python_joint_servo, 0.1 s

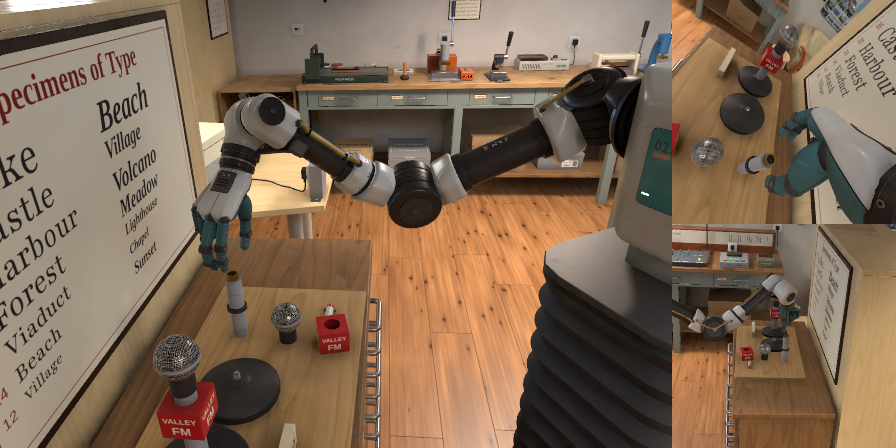R joints 52 27 76 50 -100 -41, 595 -359 181, 4 -1 -100, 72 70 2, 61, tips 15 8 124, 24 83 125, 6 85 125, -10 40 66, -21 39 60. Torso joints 433. Base. Camera 717 385 597, -35 -82 -45, -92 40 -3
arm.servo_j([0.902, 0.475, 1.329, 0.868, -1.750, -0.708])
arm.gripper.move(0.061)
arm.move_thumb(0.015, 0.008, 0.124)
arm.move_index(0.024, 0.083, 0.125)
arm.move_middle(0.006, 0.085, 0.125)
arm.move_ring(-0.010, 0.040, 0.066)
arm.move_little(-0.021, 0.039, 0.060)
torso.move(0.433)
base.move(0.000, 0.000, 0.000)

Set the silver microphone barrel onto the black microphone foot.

arm.servo_j([0.942, 0.459, 1.244, 0.849, -1.758, -0.732])
arm.gripper.move(0.053)
arm.move_thumb(0.015, 0.012, 0.124)
arm.move_index(0.024, 0.078, 0.125)
arm.move_middle(0.006, 0.080, 0.125)
